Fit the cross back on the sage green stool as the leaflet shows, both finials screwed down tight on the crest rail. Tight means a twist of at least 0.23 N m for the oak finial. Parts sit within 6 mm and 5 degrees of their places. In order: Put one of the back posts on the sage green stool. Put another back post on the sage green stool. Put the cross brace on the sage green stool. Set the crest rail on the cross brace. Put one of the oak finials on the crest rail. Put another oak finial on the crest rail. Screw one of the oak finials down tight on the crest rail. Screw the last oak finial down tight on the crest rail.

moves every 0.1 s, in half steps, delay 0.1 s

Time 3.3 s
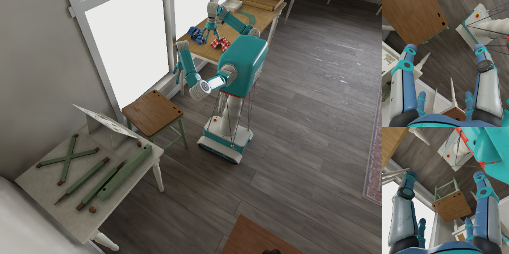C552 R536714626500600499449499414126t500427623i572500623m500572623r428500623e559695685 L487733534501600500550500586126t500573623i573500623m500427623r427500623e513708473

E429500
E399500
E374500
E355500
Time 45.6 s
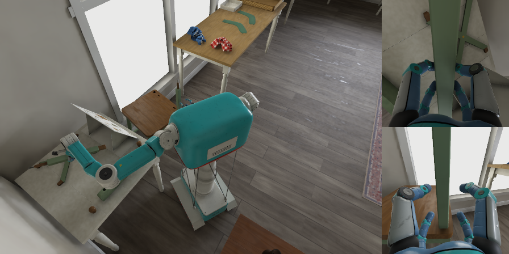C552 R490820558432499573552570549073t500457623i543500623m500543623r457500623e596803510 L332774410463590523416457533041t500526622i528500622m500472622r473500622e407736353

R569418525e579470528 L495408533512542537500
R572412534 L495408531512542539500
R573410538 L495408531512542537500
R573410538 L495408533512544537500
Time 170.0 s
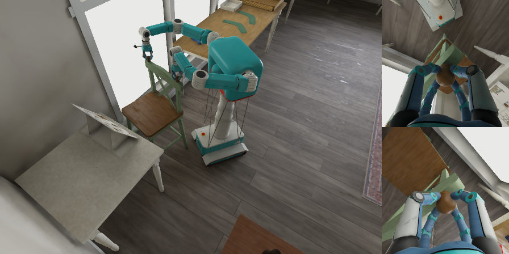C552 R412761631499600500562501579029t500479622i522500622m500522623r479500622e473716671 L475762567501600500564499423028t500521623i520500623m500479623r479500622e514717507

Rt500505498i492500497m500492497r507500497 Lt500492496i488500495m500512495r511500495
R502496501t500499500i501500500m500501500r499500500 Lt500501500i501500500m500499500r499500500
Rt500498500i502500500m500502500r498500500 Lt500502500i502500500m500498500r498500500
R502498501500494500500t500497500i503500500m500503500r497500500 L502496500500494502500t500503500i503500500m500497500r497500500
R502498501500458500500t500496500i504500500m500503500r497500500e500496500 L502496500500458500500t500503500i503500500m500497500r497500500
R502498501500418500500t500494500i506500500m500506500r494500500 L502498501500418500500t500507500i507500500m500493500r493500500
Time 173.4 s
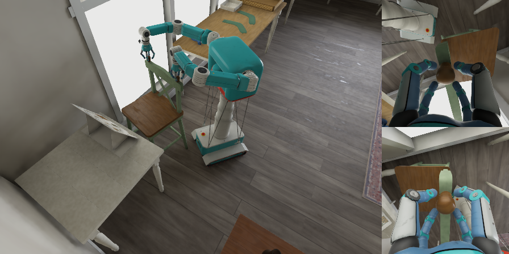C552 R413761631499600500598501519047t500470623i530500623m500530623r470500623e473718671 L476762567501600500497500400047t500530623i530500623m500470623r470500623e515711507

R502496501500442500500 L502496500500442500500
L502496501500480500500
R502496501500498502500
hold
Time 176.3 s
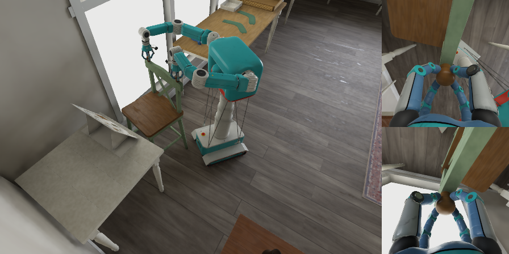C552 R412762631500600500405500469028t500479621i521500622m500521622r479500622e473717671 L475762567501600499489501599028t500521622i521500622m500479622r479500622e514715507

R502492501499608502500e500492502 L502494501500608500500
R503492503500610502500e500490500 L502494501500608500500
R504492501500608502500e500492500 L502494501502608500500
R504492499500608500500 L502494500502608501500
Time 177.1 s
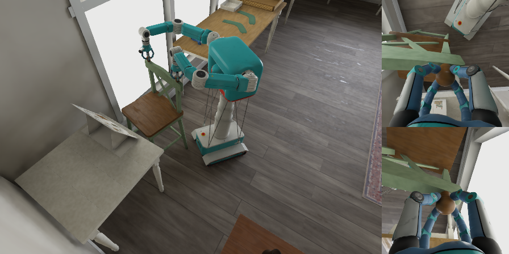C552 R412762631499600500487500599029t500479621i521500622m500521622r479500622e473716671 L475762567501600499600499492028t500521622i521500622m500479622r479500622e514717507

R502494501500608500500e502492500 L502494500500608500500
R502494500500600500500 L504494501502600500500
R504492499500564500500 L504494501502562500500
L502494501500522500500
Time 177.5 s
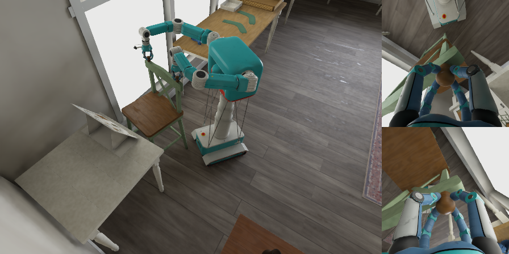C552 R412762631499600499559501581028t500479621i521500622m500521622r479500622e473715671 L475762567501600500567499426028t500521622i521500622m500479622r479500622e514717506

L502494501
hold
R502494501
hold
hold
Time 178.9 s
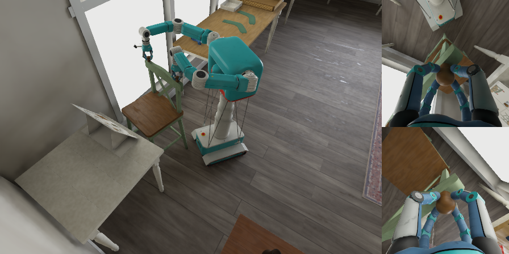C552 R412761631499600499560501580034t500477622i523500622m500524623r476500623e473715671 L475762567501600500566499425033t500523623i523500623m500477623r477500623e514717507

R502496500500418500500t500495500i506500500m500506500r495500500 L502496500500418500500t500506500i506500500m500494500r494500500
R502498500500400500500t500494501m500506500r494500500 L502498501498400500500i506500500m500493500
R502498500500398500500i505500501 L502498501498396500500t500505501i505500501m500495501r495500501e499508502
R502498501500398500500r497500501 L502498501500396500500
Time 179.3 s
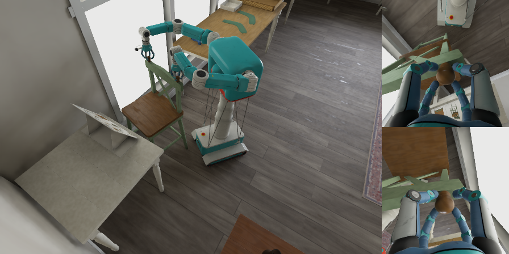C552 R412761631499600500496500600045t500471623i528500622m500529623r471500623e473716671 L475761567500600499599499485044t500529623i528500623m500471623r472500622e514717507

R502498501500396500500i502500501e503498503 L502498500500396500500
R502498500500396500500t500499500 L502498500500396500500i501500500m500499500
R502496500500398500500 L502498501500394500500i501500500r499500500
R502496500500398500500 L502498501500394500500
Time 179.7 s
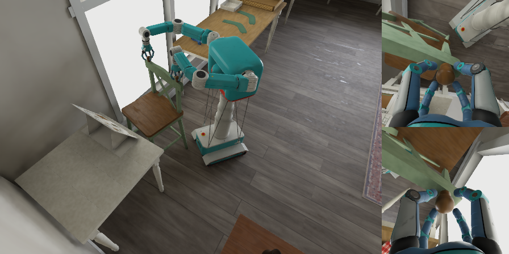C552 R412761631499600500426500567047t500470623i530500623m500530623r469500623e473716671 L476762567501600500580500561047t500530623i530500623m500470623r470500623e514717507

R502496501500396500500 L502496501500396500500
R502496501500396500500e500498500 L502496500500396500500
R502496500500398500500 L502498500500396500500
R502496500500398500500 L502498500500396500500
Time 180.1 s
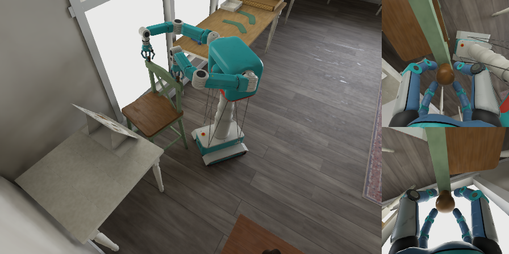C552 R412761631499600499400499495047t500470623i530500623m500530623r469500623e473717671 L476762567501600500512500599047t500530623i530500623m500470623r470500623e514716506

R502498501500398500500 L502496501500396498500
R502498501500398500500 L500496502500396498500
R502496500500398500500e500498498 L502496501498396500500
R502496500500396502500 L502496500498394500500
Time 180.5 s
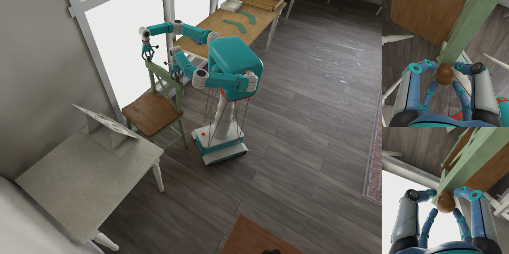C552 R413761631499600499433499426047t500470623i530500623m500530623r469500623e473717671 L476762567501600500438501578047t500530623i530500623m500470623r470500623e515715507

R500496502500396502500 L502498500500396500500
R502498501502396500500 L502498501500396500500
R502498500502398500500 L502498501500396500500
R502496500500398500500e502496501 L502496500500396500500
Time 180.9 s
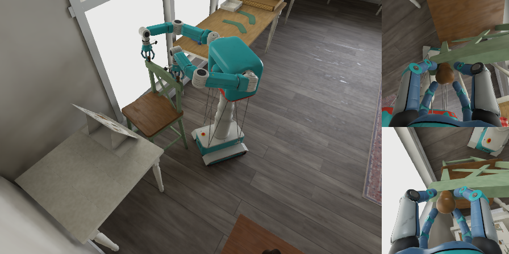C552 R413761631499600500505500400047t500470623i530500623m500530623r469500623e473718671 L476762567501600500400501510047t500530623i530500623m500470623r470500623e515714506

R502496501500396500500 L502496501500394498500
R502496501500396500500 L502496501498394499500
R502498500500398500500 L502498501498396500500
R502498500500398500500 L502498500500396500500
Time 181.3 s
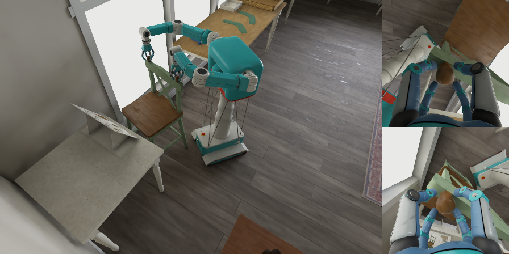C552 R413761631499600499574500433047t500470623i530500623m500530623r469500623e473718671 L476762567501600499424500435047t500530623i530500623m500470623r470500623e515712507

R502496500500396500500 L502496500500396500500
R500496502500398500500e502496501 L500496502500396500500
R500498502500404500500 L500498502500402500500
R502496501500440502500 L502498500500440500500
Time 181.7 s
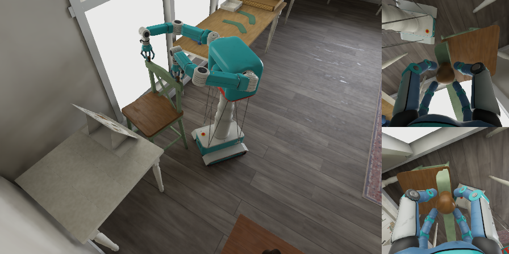C552 R412761631499600499600501503047t500470623i530500623m500530623r469500623e473718671 L475762567501600500491500400047t500530623i530500623m500470623r470500623e515710507

L502498500500480500500
R502496501500498500500
hold
hold
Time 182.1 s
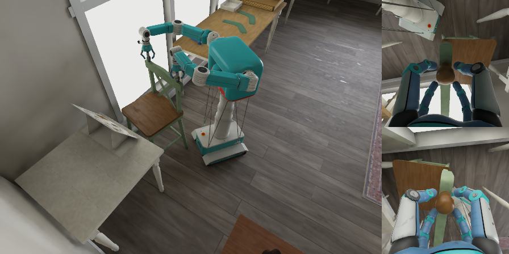C552 R413761631499600500599501512047t500470623i530500623m500530623r469500623e473718671 L475762567501600500500500400047t500530623i530500623m500470623r470500623e515710506

hold
hold
L502500500
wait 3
R500498500t500507500i492500500m500492500r509500500 L500496502t500492500i492500500m500508500r508500500
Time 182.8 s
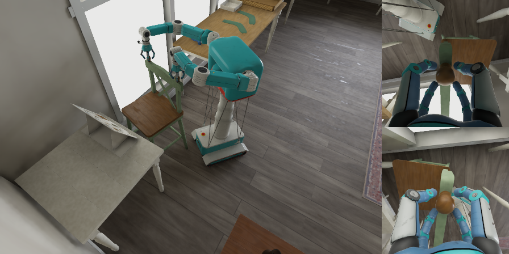C552 R413761631499600500599501512047t500470623i530500623m500530623r469500623e473718671 L475762567501600500500500400047t500530623i530500623m500470623r470500623e515710506

R500498500500502500500t500511500i488500500m500488500r512500500 L500496502500502500500t500488500i488500500m500512500r511500500
R500498500500504500500t500511500i488500500r513500500 L501498504500504500500t500488500i488500500m500512500r512500500
R500498500500512500500t500502499i495500498m500496498r505500498 L503498503500512500500t500497498i495500498m500504498r504500498
R500498500500544500500t500509495i483500491m500483491r517500491 L502498501500546500500t500489494i483500491m500516492r515500492
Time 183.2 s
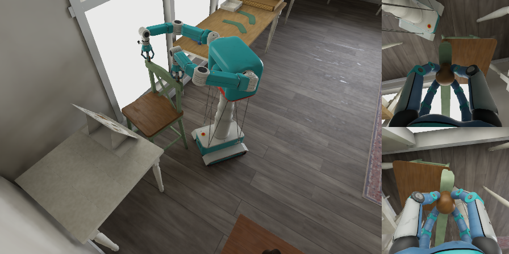C552 R412761631499600500600501509032t500478624i523500624m500524624r477500624e472718671 L475762567501600500497500400031t500522624i523500624m500477624r478500624e515710507

R500498500500578500500t500520488i469500480m500469480r531500479 L500500502500582500500t500480488i470500481m500528482r527500483
R502496500500592502500t500526484i463500473m500463473r538500472 L500496502500596500500t500481489i473500483m500526485r525500485
R502494501500594502500e500494500 L502496501500598502500m500524486r524500486
R502492501498594500500t500524485m500464475r536500474 L502496501500598502500t500482490m500524486
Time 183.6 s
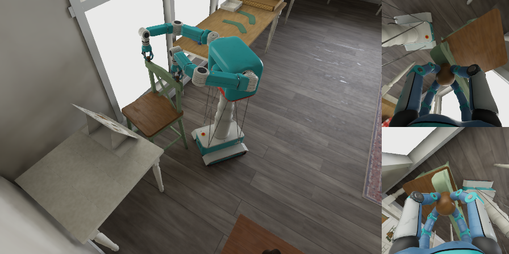C552 R412762631499600500584501446028t500480621i521500622m500521621r479500622e472718671 L475762567501600500434500425029t500521622i521500622m500479622r479500621e515712507

R502490500498594500500i465500475m500465476r535500475 L502496500500598500500i474500485
R502490500498594500500 L502496501500598500500
R504492499500594500500 L504496501502598501500
R504492499500594500500e500490498 L504496501502598501500
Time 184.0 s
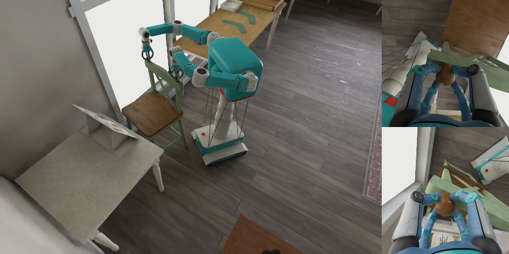C552 R412762631499600499528500404028t500480621i520500622m500522621r479500622e472719671 L475762567501600500401501490029t500521622i521500622m500479622r479500621e515713507

R502492500500596502500 L502496500500598502500
R502492501500594502500 L502496501500598502500
R502492501500588500500 L503496503500592500500t500481489i472501483m500526484r526501485
R502490501498554500500 L502496501500558500500t500478487i469501480m500529481r529501482
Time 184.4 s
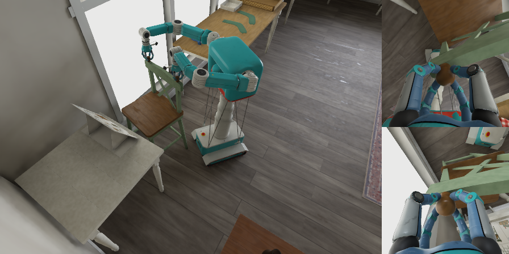C552 R412762631499600500467500406028t500480621i521500622m500522621r480500622e473718671 L475762567501600500415501552029t500521622i521500622m500479622r479500621e515714507

R502490501498518500500 Lt500476485i466501476m500532477r532501478
Lt500475484i465501474m500534476r533501476
hold
R500490500500504502500 L502496501500504500500i465501475r533501477
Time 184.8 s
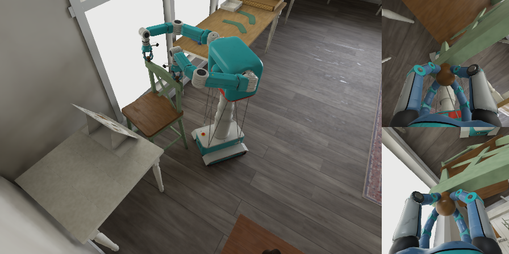C552 R412762631499600499452499412028t500480621i521500622m500522622r480500622e473718671 L475762567501600500424501565028t500521622i521500622m500479621r480500621e515714507

R500490500500522502500 L502494501500522500500
R502490501500540500500 L503494503500540502500
R502490501500550500500 L503496503500550502500
R502490500500552500500 L502496501502552500500
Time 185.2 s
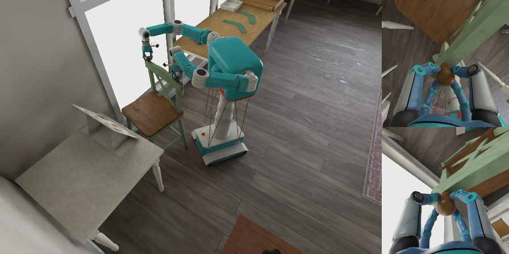C552 R412762631499600500432500427028t500480621i521500622m500522622r480500622e472718671 L475762567501600499443501582028t500521621i521500622m500479621r480500621e515714507

R502490500499552502500 L502496501502552500500
R502490500499552502500e503492503 L502496501500550502500
R502490501500550500500e502492500 L503496503500550502500
R500490502500550500500e499494496 L503496503500552500500
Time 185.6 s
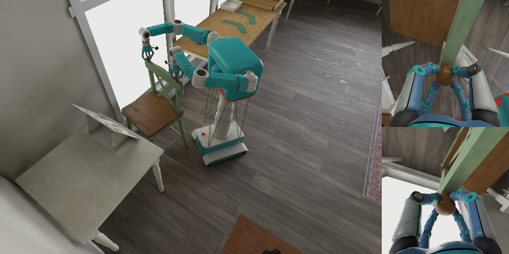C552 R412762631499600500409499458028t500480621i521500622m500522622r480500622e473717671 L475762567501600500478501597028t500521621i521500622m500479621r480500621e515715507

R500490500500552502500 L502496501500552500500
R500488500499552502500 L503496503500552500500
R500488500498552500500 L503496503502552500500
R500488502500550500500 L503496503502550500500
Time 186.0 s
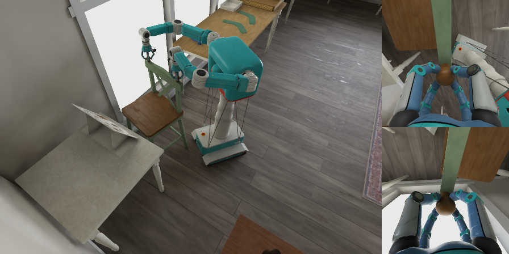C552 R412762631499600500401499490028t500480621i521500622m500521622r480500622e473717671 L475762567501600499511501599028t500521621i521500622m500479621r480500621e515715507

R500488500500538502500 L505496503500540502500
R502496501500494500500 L502496501500494500500
hold
hold
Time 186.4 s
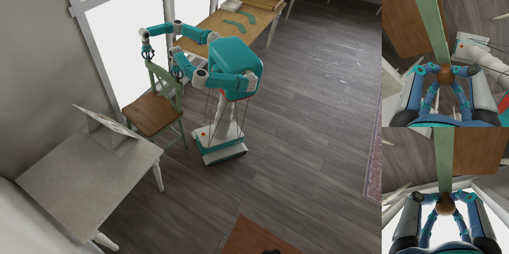C552 R412763631500600500400500501027t500480621i520500622m500521621r480500622e472718671 L475762567501600499522500598028t500521621i521500622m500479621r480500621e515715507

hold
Li465501475m501534477r533501477
R502494501500502500500 Li465501475m501534477r533501477
R502494501500520500500 Li465501475m501534477r533501477
R502494501500540500500 Li465501475m501534477r533501477
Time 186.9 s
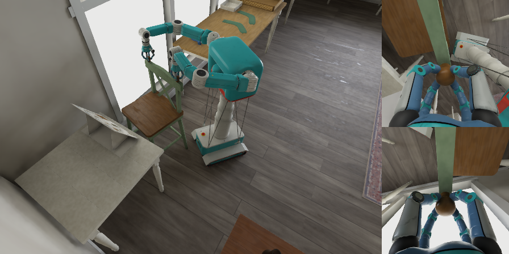C552 R412763631500600500400500504027t500480621i520500622m500521621r480500622e472718671 L475762567501600499522500598028t500521621i521500622m500479621r480500621e515715507

R502494501500550500500 Li465501475m501534477r533501477
R502490501500550500500 Li465501475m501534477r533501477
R502496501500482500500 L502496501500500500500i465501475m501534477r533501477
Li465501475m501534477r533502477
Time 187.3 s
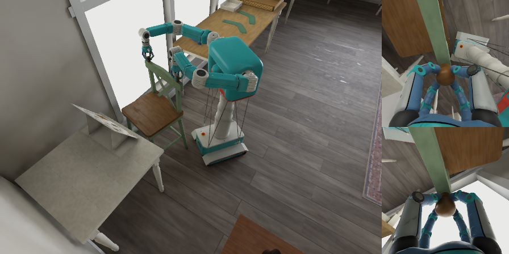C552 R412764631500600500405500531024t500481620i519500621m500519621r482500621e472719671 L475762567502600499522500597028t500521621i521500622m500479621r480500621e515715507

Ri468500476m500469477 Li465501474m501534476r533502477
Li465502474m501533476r533502477
Li465502475m501533477r533502477
R504492501500504500500 L502496501500504500500i465502475m501533477r533502477
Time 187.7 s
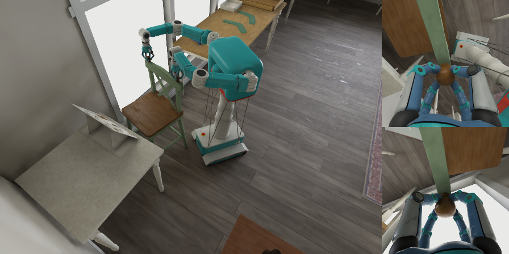C552 R412764631500600500402500519023t500481620i518500621m500518621r482500621e472719670 L475762567502600499523500597028t500521621i521500622m500479621r480500621e515715507

R504492501500514500500 L502496501500516500500i465502475m501533477r533502477
R502492501500522500500 L502496501500524500500i465502475m501534477r533502477
R502492500500526500500 L502496501500526500500i465502475m501533477r533502477
R502492500500522500500 L502496501502524500500i465502475m501533477r533502477
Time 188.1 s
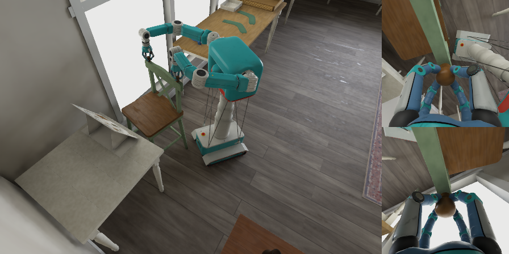C552 R412764631500600500405500531023t500481620i518500621m500518621r482500621e472719670 L475762567502600499534501594028t500521621i521500622m500479621r480500621e514715507

Li465502475m501533477r533502477
Li465502475m501533477r533502477
Rt500521487m500470479r532500477 Li465502475m501533477r533502477
Li465502475m501533477r533502477
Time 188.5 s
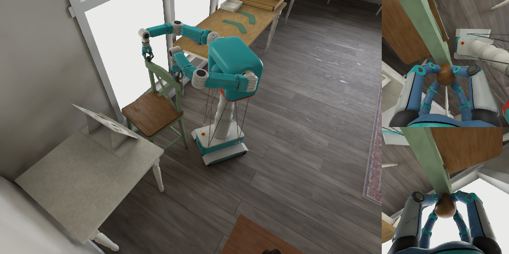C552 R412764631500600500407500537023t500481620i518500621m500518621r482500621e472719670 L475762567502600499540500592028t500521622i521500622m500479622r479500622e514715507

Rt500512493i481500489m500482490r520500489 Lt500485493i478501489m501521490r520501490
Rt500501499i498500499m500498499r502500499 Lt500499499i498500499m500502499r502500499
Rt500499500i501500500m500501500r499500500 Lt500501500i501500500m500499500r499500500
Rt500498500i502500500m500502500r498500500 L502498501500506502500t500503500i502500500m500498500r498500500
Rt500497500i502500500m500503500r497500500 L502498501t500503500i503500500m500498500r498500500
R502494501t500493500i507500500m500508500r491500500 Lt500508500i508500500m500493500r494500500
R502488501t500487501i513500500m500513501r486500500 L502488501t500509501i510500501m500489500r489500500
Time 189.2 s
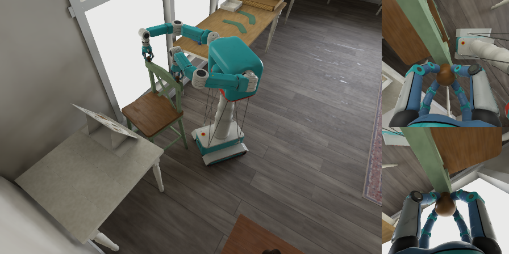C552 R412763631500600500407500538031t500477621i522500622m500522621r478500622e472719670 L475762567501600500542500591035t500524622i524500622m500476622r476500622e515715507

R502470501t500487502i513500501r487500501 L502468500t500508501i509500501m500490501r490500501
R502448501t500493501i508500501m500508501r492500501 L502446500t500505501i506500501m500494501r494500501
R502428501t500499501i503500501m500503501r497500501 L502428500
R502420500e502462485 L502420501i502500500
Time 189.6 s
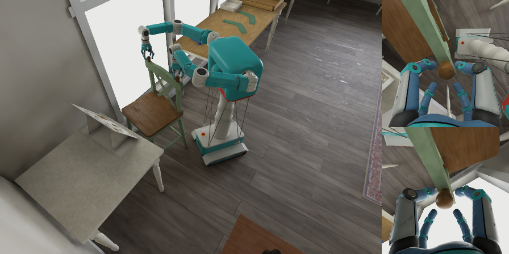C552 R412755631500600500407500538055t500465623i534500622m500533622r466500623e472714669 L475754567501600500542500591054t500533623i533500623m500466623r466500623e515710508

R502418500m500501501e504458483 L500418502t500501500
R502426500 L502426501e513452517
R502442500 L502442501e512456516
R502462500t500499500 L500462500e509474510
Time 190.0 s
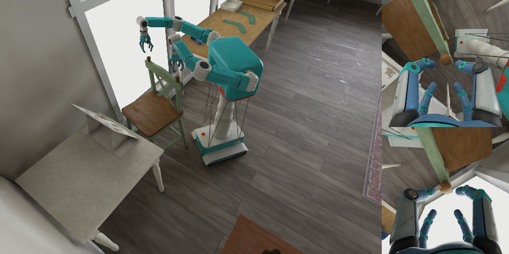C552 R413739631500600500407500538055t500466623i534500623m500535623r465500623e472706665 L475738567501600500542500591055t500534623i534500623m500466623r466500623e518699512

R502482501 L500482502e504488507
R500494502 L502494501
hold
hold
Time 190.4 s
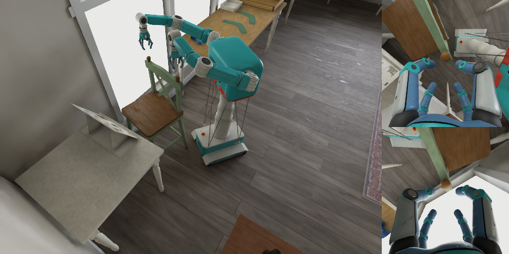C552 R412736631501600500407501538056t500465623i534500623m500535623r465500623e472706664 L475735567501600500542500591055t500534623i534500623m500466623r466500623e519698512

hold
hold
hold
hold
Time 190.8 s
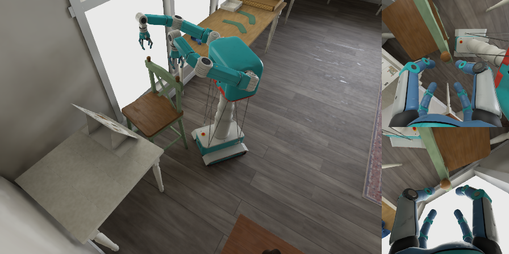C552 R412736631500600500407500538056t500465623i534500623m500535623r465500623e472706664 L475735567501600500542500591055t500534623i534500623m500466623r466500623e519698512

hold
hold
hold
